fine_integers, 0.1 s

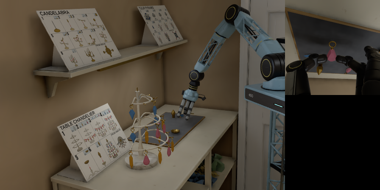R 262 -658 66, 25 -11 -96, 61 79 7, 23, tips 0 -27 158, 30 104 172, 0 19 160, -30 104 172. Base. Camera 1190 1318 788, -29 -92 -26, -95 31 -5
26176,-65846,6649,9399,27074,-356,2272,0,-2674,15793,3034,10369,17180,0,1929,16011,-3034,10448,17192,0,0,0

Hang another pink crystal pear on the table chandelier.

28531,-60372,8938,7468,28383,259,771,0,-2270,15595,3034,9709,17485,0,1179,15711,-3034,10096,17391,-9,-7,1
